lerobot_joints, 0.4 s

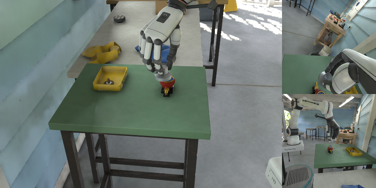R joints 61 22 83 8 98 -134, 438 -409 989, 1 0 -100, 81 58 1, 23, tips 21 43 176, 30 87 178, 5 88 178, -18 81 172, -39 85 155. Torso joints 416. Camera 602 472 1458, -8 -84 -54, -99 12 -4
{"j1.pos": 60.9, "j2.pos": 22.1, "j3.pos": 83.1, "j4.pos": 7.6, "j5.pos": 98.1, "j6.pos": -134.4, "grip.pos": 17, "thumb_x.pos": 21.4, "thumb_y.pos": 43.2, "thumb_z.pos": 176.4, "index_x.pos": 29.8, "index_y.pos": 87.3, "index_z.pos": 178.1, "middle_x.pos": 5.3, "middle_y.pos": 88.1, "middle_z.pos": 178.0, "ring_x.pos": -17.8, "ring_y.pos": 81.3, "ring_z.pos": 172.4, "little_x.pos": -38.9, "little_y.pos": 84.7, "little_z.pos": 155.3, "t1.pos": 415.9}

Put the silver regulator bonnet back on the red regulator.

{"j1.pos": 63.8, "j2.pos": 35.2, "j3.pos": 63.2, "j4.pos": -8.6, "j5.pos": 121.7, "j6.pos": -157.0, "grip.pos": 6, "thumb_x.pos": 22.3, "thumb_y.pos": 52.8, "thumb_z.pos": 174.3, "index_x.pos": 29.4, "index_y.pos": 81.5, "index_z.pos": 176.4, "middle_x.pos": 5.5, "middle_y.pos": 85.1, "middle_z.pos": 176.9, "ring_x.pos": -17.8, "ring_y.pos": 81.3, "ring_z.pos": 172.4, "little_x.pos": -38.8, "little_y.pos": 84.7, "little_z.pos": 155.3, "t1.pos": 416.0}
